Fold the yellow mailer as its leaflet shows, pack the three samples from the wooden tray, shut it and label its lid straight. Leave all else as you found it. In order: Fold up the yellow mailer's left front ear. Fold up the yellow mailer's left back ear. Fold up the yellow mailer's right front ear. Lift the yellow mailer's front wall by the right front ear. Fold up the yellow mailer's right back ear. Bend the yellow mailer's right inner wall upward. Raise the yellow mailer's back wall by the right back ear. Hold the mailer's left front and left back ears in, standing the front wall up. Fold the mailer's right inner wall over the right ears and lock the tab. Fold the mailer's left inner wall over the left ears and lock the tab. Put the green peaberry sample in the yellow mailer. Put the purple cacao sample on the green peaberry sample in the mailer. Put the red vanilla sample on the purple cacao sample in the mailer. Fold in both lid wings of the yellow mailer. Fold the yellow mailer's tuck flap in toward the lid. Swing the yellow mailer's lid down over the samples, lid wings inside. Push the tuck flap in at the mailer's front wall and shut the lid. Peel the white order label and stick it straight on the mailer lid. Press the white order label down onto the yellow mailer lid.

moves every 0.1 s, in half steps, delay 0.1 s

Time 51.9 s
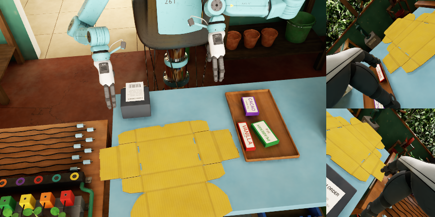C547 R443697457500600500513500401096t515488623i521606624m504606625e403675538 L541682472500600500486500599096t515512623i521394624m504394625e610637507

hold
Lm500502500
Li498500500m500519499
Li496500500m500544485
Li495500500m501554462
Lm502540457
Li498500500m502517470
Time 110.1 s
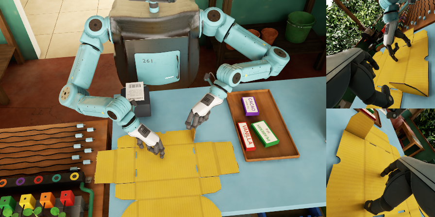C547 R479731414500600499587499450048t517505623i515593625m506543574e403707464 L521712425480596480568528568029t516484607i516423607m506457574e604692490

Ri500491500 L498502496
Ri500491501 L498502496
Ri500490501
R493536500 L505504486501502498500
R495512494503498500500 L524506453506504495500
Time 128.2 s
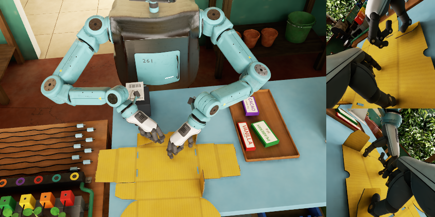C547 R484731423520596482573473437029t516516607i516577608m506544574e388703469 L506731413499600498582501557051t512501624i514414625m506457572e581695470

R508516496 Lm500500501
R486486495 Lt504494501i502497501
R466454493 Lt504492501i502499501m500500499
R437438492 Lm500500498
R416448494 Lt503493501i501498500m500500498
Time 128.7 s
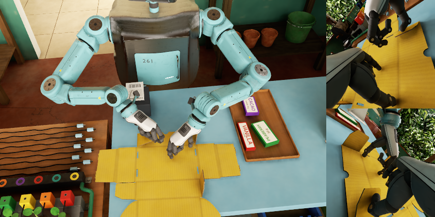C547 R478724422520596481573472437029t516517607i516577608m506544574e383698470 L506731413499600498582502557050t512501624i514414625m506457572e582695471

R417444495e432444533
R432436496 Lt503494501i501497500
R460454494 Lm500500501
R485484494
Lt503495501
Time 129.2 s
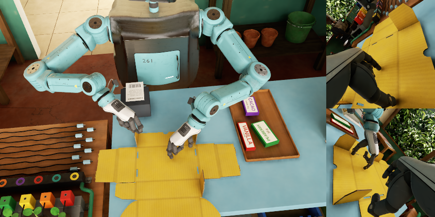C547 R463712422521596481573472437029t516517607i516577608m506544574e371688476 L506731413500600498582501557051t512501624i514414625m506457571e581695470

R501504496 Lm500500501
Li501496501
hold
R498502499502494504500i500499500 L501534506t503493501i501497501
R497502505506484512500 L498510503504506498500t503492501i501499500m500500499e500494497
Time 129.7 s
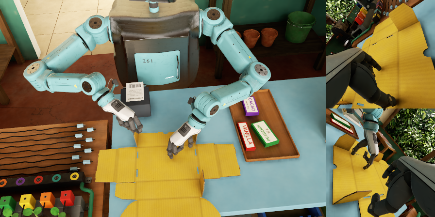C547 R463712423520596482574473438029t516517607i516577608m506544574e372688476 L506731413499600498582502557050t512501624i514414626m506457572e582695471

R495498511508474516500t500501500 L490494500504516498500t504494501i502498500
R493496517509470519500 L477492494503528500500
R493496520509468521500i500499500 L468492490500536500500t501501500i501497500m500500503
R496498519509468521500 L467498488500538500500
R496500519509468519500t500501500 L470504486500536500500
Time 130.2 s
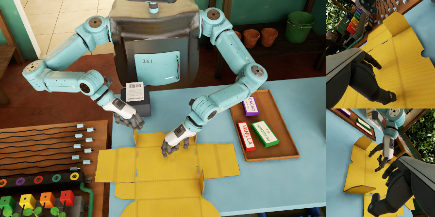C547 R461711427506600493591492459027t516517607i516576608m506544574e374683471 L500730412500600500594500535047t515496625i515410626m506457574e575692466

R496502519509468519500 L475512490500530500500i500499500
R498506516509470519500t500501500i500499500 L482524494500522500500
R505514513507470517500t500504499i500496499m500500498 L492538497
R509524509507468517500t500501500i500499500m501500500 L498546499
R516540502507468515500t500504499i500497499m500500499 Lt498498500i500497500
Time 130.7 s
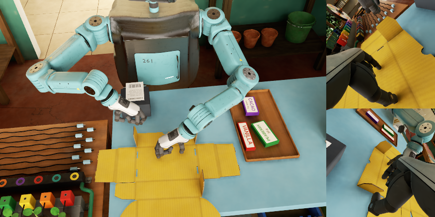C547 R461713432491600499599509487023t516520606i516573607m506544573e381681465 L496731410499600499598501519050t516500624i515413625m506457574e568693464

R516550494505476511500t500499500i500499500m500500501 L504548501t498496501i500495500
R511552495t501500500 Lt498495501
R503542495502496501500t501504499i501495499m500500498 Lt498494501i501493500
R502532494t500503500i500496500m500500501 Li501492500
R503524495500500500500t500504501i500496501m500500501 Lt497493500i501492499
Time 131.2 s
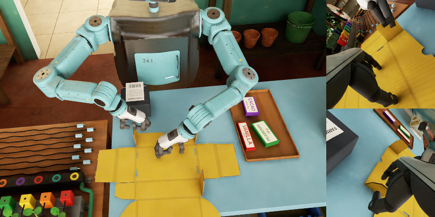C547 R463724432486599501599514499018t517523606i517569607m506544573e386686463 L496731410499600499598501520050t516500624i515413626m506457574e568693464

Rt500503501i500496501 Lt497492500i501491499
Ri500495500 Li501491499
R502504494t501503500i501495500 Lt497492501i501491500
R502504494t501507500i501495500 Lt496492501i500491500
R503504495t500503500 Lt496491501i501490500
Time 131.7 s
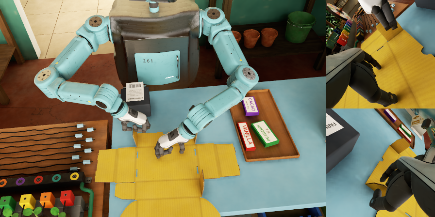C547 R464725432486599500599514498009t517529607i518562608m506543574e386687463 L496731410499600499598501520049t516499624i515412626m506457574e568693464

Rt500507500i500495500 Li501490499
Rt500500499i500497499m500500499
R502504494t501504497i501494497m500500497 Lt496490501i500495499
R503504495t500501500i500496500m499500500
Rt500503500i500497501m500500501 Li500498499
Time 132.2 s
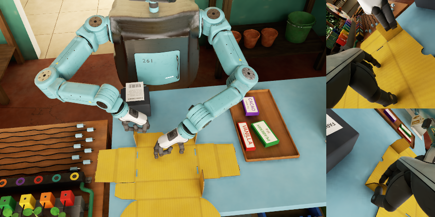C547 R465725432486599500599514498001t518534605i519556606m506543573e386687463 L496731410500600499598500520053t515499624i515405625m506457574e568692464

R501504496t500498501i500497502 L503546500502502501500t496489500
Ri501496500 Li500499500
Rt501504498i501496497 Lt496488500i500501500
Rt501512495i502492494m500500497 Lt496487501i500501501
Rt502517491i503488491 Li500502501
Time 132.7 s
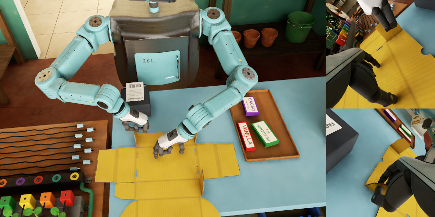C547 R465726432486599500599514498000t518536605i520551606m506544573e387687463 L496731410500600500598500519053t515499624i515405624m506457574e567692463

Ri501489493m500500497 Lt496486501i500503501
Rt502516492i501488493m500500497 L506544499i500504501
Rm500500497 L503522495t496485500
Ri502488492m500500497 L498498489i501505500
Rm500500497 L474490464499496502500i501507501
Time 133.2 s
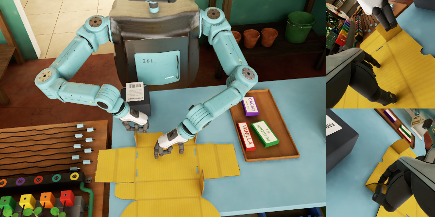C547 R465726432486599500599514499000t518536606i520551606m506545570e387687463 L496731409501600500598499519043t513491624i515407625m506457574e567692463

L447492440499494502500t499495500
L444504438t503507500i499500500
Rm500500497 L458520453499496502500t503511500
L480530473i500498500
R500502497 L494542488t500504500i500499500
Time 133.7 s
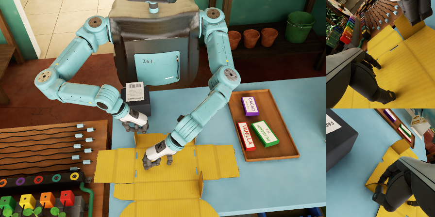C547 R465725432486599500599514499000t518536606i520551606m506546567e387687463 L484731398499600500598501522048t517497624i515411626m506457574e548687459

R499494487t502516491m500500497 L501546496
R500484473 L507546497t497498500i499495499
R500480458e512480487 Lt497496500
R499482453 Li500492499
R497488449t503515491m500499498 Lt497495501
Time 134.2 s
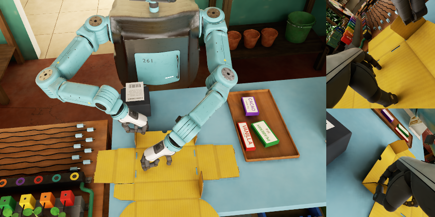C547 R465722426486599500599514499000t517537606i520551607m506546565e389684461 L484731397499600499597501522049t517499624i515412625m506457574e547687459

R498494447 Lt496495501i500493500
R498500462 Li500492500
hold
Lt495495501i500492500
R498504489 Li500491499
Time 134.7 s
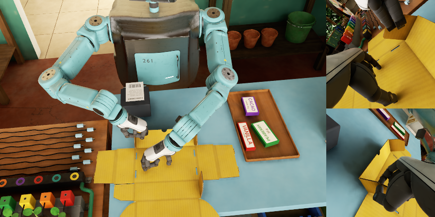C547 R465720421486599500599514499000t517537606i520551607m506545563e392683459 L484731397499600499597501523049t517498624i515412626m506457574e547687459

hold
R498506482 Lt496493500
R497508466 L508544496502500501500i501498500
R496512453 L508544496t496492500i501500500
R497518449 Lt495492500i501502500
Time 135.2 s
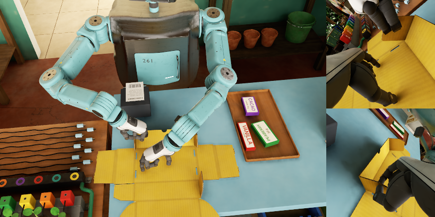C547 R465721416487599500599513499000t517537606i520551607m506545563e395683458 L484731397501600500597500523053t516499624i515404625m506457574e546687459

R498522452 Li501503501
R500528456 Li501504501
R501532461499500502500 Lt495490500i501505501
R499534470 Li501506501
R498530479 Lt494489501
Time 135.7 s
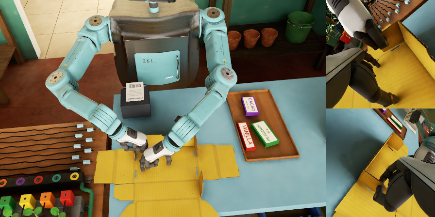C547 R465726408487599500599513499000t516537606i520551607m506545563e400684456 L484731397500600500597500523054t516500624i515404625m506457574e546687459

Li500507502
Lt494488501i500508502
Li501509501
Lt494487501i501509501
Lt494486500i501510500
R501498506 Lt494485500i501510501
R499484519 Lt494484500i501511501
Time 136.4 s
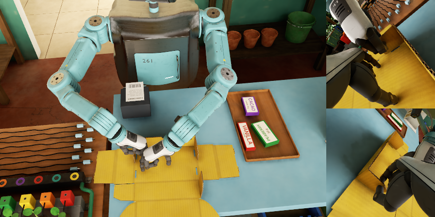C547 R465727407487599500599513499000t516537606i520551606m506545563e400685456 L483731397500600500597500523054t516501624i515406625m506457574e546687459

R499480529 Lt494483500i501512501
R498484530t503512493i502490493 Li501513501
R499492522t501505498i501496498 Lt494482500
R500500510t499500500i501500500 Lt494481500i501514501
R499502504t498499499i500501500 Li502515501
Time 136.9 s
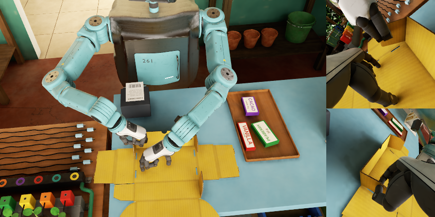C547 R465721414486599499599514499000t518536606i520551607m506545563e396684457 L483731397500600500597500523054t516500624i515406625m506457574e546687459

R499504504t499500499i499500500 Lt494480500
R500502503t499500499i499501500 Li501516501
R502502501t500498500i500502500 Lt494479500
R500500500t500493500i499512500m500500502 Li501516501
R499498502t500496501i499506501m500499505 Lt494478499
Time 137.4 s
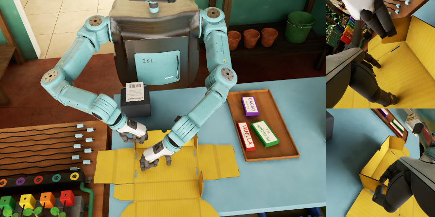C547 R465721416486599500599514499000t517534606i520554607m506545563e394684458 L483731397499600500597501523052t515500624i515408625m506457574e546687459

R498484499t500494501i498508501m500500506e496484499 Lt495477499i501516500
R501468496t500496500m500500506
R501460491t500492501i499509500m500499505 Li501514500
R501462491t500495501m500500502 Lt497483500
R500476493t500498500m500499503 Lt498486500i501511500
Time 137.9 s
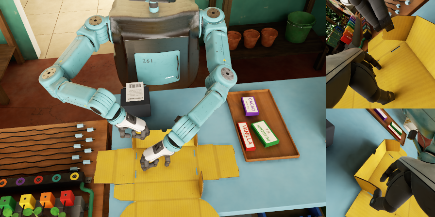C547 R465713417486599500599514499016t517524607i517567608m506544571e395679457 L483731397500600499597501523041t513491624i515413625m506457574e546687459

Lt499490500i501510500
Lt500493501i500508501
Rm500500501 Lt501496501i500506501
Lt502499501i500505501
Lt502501501i500504500
Lt503503501i500502500
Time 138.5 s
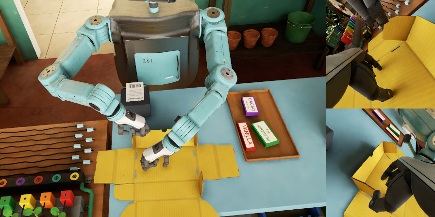C547 R465711417486599500599514499018t517524607i517570608m506543574e395678457 L483731397499600499598501522035t513487624i516415626m506457574e546687459

Lt504505501i500501500
R502506494 Lt504507501i500499500
Lt505508501i500498500
Lt505510500i499497500
Lt505512500i499496500
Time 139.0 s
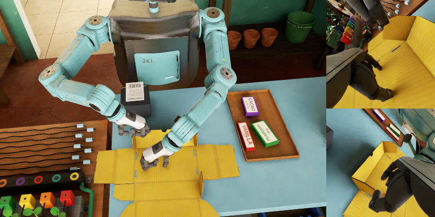C547 R465711416486599500599514499018t517524607i517570608m506543574e395678457 L483731397500600499598500522036t513488625i516416626m506457574e546687458

Lt505514499i499494499
R495504489500506497500t500498500i500502500 L517536500t505515499i499493499
R484506474499520492500 L524510497t504517499i499492499
R475506463498530489500t499497500i499503500 L544494487502500501500t504517499i499492500
R471506462497534488500 L575490470499502502500t500507500
R471504465495534487500t499498500i499502500 L588496467499504502500t498496500i500501500
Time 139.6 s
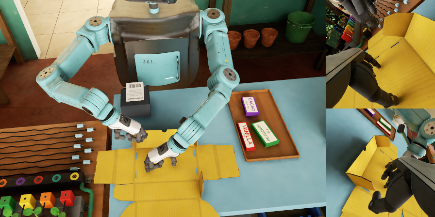C547 R461712410493600500598507480022t516521607i517573608m506543574e390680459 L492730394500600500598500521058t517505624i515406625m506457574e550686458

R472506463495534487500 L581512472t498493501i500503500
R472508460497534488500t500497500i500502500 L555526478500502500500
R471510457497534488500i500502500 L527538490t499497500
R474508447494534488500t500497500i500503500 L512546497t497499500
R480512429495532489500e503506500 L510548497t495499500
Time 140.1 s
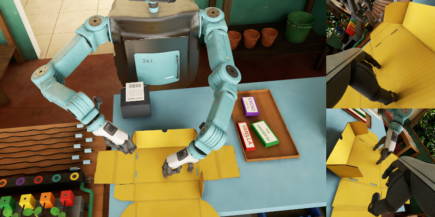C547 R453713399504600496587494451027t516518607i516576608m506543574e385683463 L503731390500600499598500519049t518497624i515409625m506457574e549684458

R487516412497526490500e524500483
R499516398499516494500e556494466 Lt494499500i500501500
R505528400
R504550415 Lt493499500
R499570440 Li500501501
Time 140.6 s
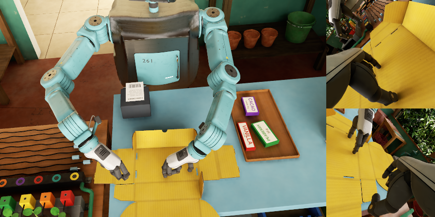C547 R452719377509599495579490440029t516517607i516577608m506543574e399683456 L503731390500600499598500519049t518497624i515409625m506457574e548684458

R494582464497500500500 Lt492499501
R494576481 Lt491499501i500502501
R495560489 Lt490499500
R507540493
R526524494 Lt489498499
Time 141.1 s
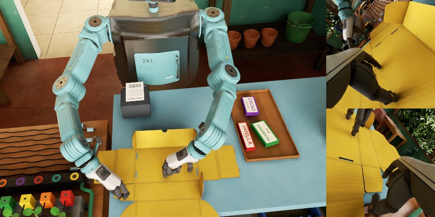C547 R451735373509599493579489440029t516517607i516577608m506543574e405689455 L503731390500600499598500519049t518498625i515409626m506457574e549684458

R532514496
R526508494 Lt488498499i500501500
R523508495
R523504495t504503499
R518496496 Lt490496500
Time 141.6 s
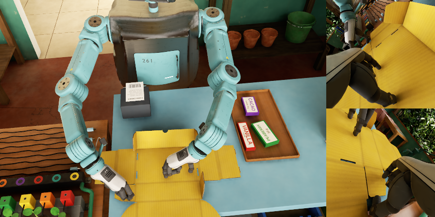C547 R454735373507599493579490440031t512515607i516577608m506543574e407689455 L503731389499600499598501520050t514499624i514411625m506457574e549684458

R517488497t506504499 Lt491495500i501499500
R520480497 Li502499500
R522476496t508504498
R527474497t508505497 Lt492494500i502499500
R531474498t509505497
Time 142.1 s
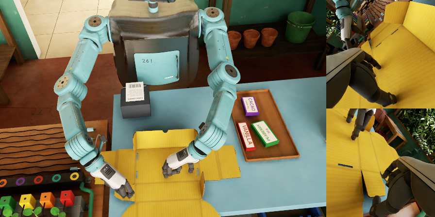C547 R455730373508599493580490440030t513515608i516577608m506543574e407687454 L503731389500600499598501520050t514499624i515411625m506457574e549684458

R537478497 Lt492493500i502498501
R540484496
R541490497t508503498 Lt493492500
R541498497
R526504494
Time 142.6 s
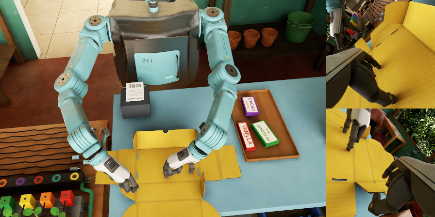C547 R461721373508599493580489441024t518521605i516577608m506543574e409683453 L504731389499600499598501520049t514498624i515410626m506457574e549684458

R489508487t505498500e498492499 Li503498500
R470508486t503496501e488492499 Lt494493500
R478504487t502496501
Rt496497501 Lt494493500
Rt494498501 Li502500500
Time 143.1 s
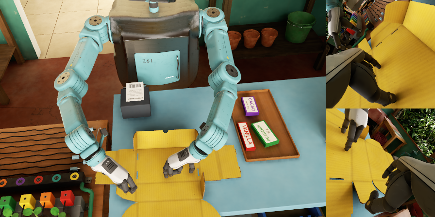C547 R458721371508599493580489440027t521518606i516577608m506543574e409682453 L504731389500600499598500520049t515497624i515409625m506457574e549684458

R499504494 Lt495493500
R499506494
R491518491 Lt495493501
R484532488 Lt495493501
R479540488 Lt496493501i501501501
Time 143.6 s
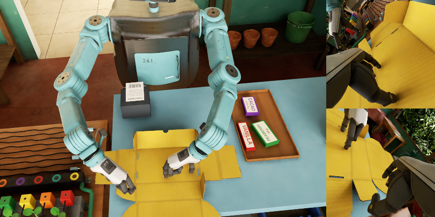C547 R455724371508599493579489440028t516517607i516577608m506543574e409683453 L504731389500600499598500520049t515497624i516409625m506457574e549683458

R481544489502498501500
R490552490 Lt497493501
R503558492
R523542495 L504548501503502500500
R540516496500500500500 Lt498493500
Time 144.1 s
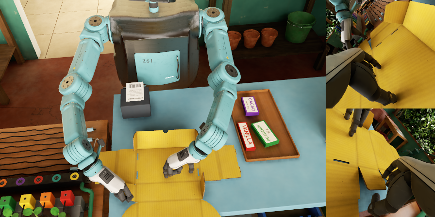C547 R455735370508599493580490441028t516517607i516577607m506543574e413687453 L504731389500600499598500520049t515497625i515410626m506457574e548683458

R544482497498502496500
R538456495494506491500 Li501500500
R541446495492506487500 Lt499493500
R550456496490506486500
R562472495489506487500e497500500
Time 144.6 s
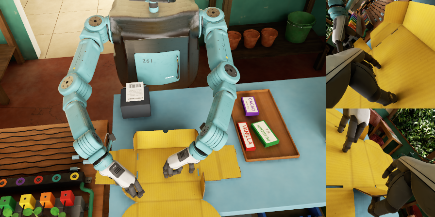C547 R467724370516598487576480439029t516517607i516577608m506543574e411687453 L504731389500600499598500519049t516497624i516409625m506457574e548683458

R568492497491506489500 Li500501500
R571514497494504491500
R566536498 Lt499492501
R554554497 Lt500492501
R540562496
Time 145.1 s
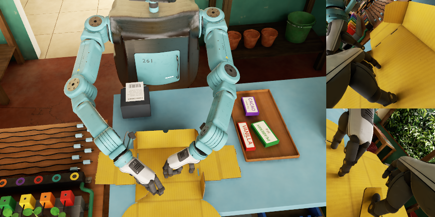C547 R484728370521596482573472438028t516517607i516577608m506543574e418690453 L504731389500600499598500519049t516498624i515409625m506457574e548683458

R523546495
R506520495
R486488495 Lt501492501i501502501
R467458494t501499500
R437440492 Lt501492501
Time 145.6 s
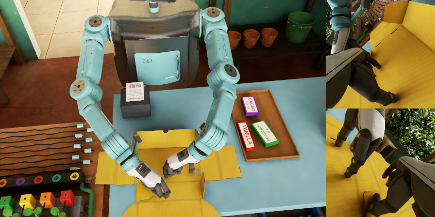C547 R483727370521596482573472438028t516517607i516577608m506543574e418690453 L504731389500600499598500519049t516497624i515409625m506457574e548683458

R417448492e432476506 Lt501492501
R417446492
R431438493
R460454494
hold
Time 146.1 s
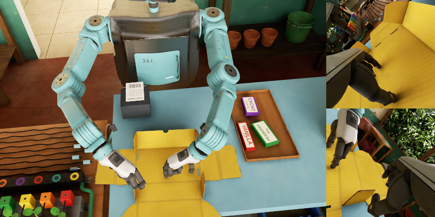C547 R465712370521596482573472438029t516517607i516577608m506543574e405683454 L504731389500600499598500519049t516497624i515409625m506457574e548683458

Lt502492501
hold
hold
hold
R466508520504494505500 L505522503t502491501i500502501
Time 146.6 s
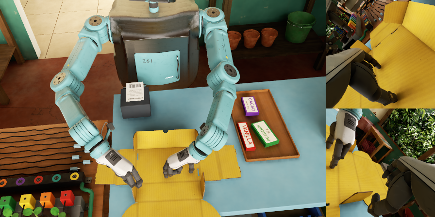C547 R465712370521596482573472438029t516517607i516577608m506543574e405683454 L504731389500600499598500519049t516497625i515409625m506457574e548683458

R433512546507486510500 L507498507503496500500e539508503
R422512555509484511500 L507492522502486501500e575520512
R433508553507484510500 L509492539500478503500t501500500i500504500
R434510554507484510500 L512502545500478503500t498506499i500500499
R429522555509484511500 L507518535499482502500t498507499i500498499
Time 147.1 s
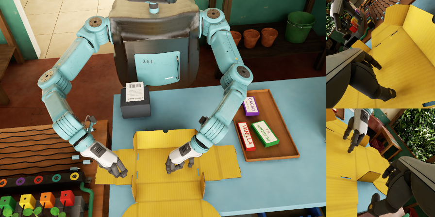C547 R448714383514598490583483447029t516517607i516577608m506543574e389684461 L506730396500600500595500531042t517492625i515412626m506457574e565688461

R430538550507486510500 L502532521500488500500t498505499
R442560540507490507500 L502538511502494501500
R459576527e471522526 L504548505t502502500
R475578514 Lt504502500
R487568505 L508548503t505502501
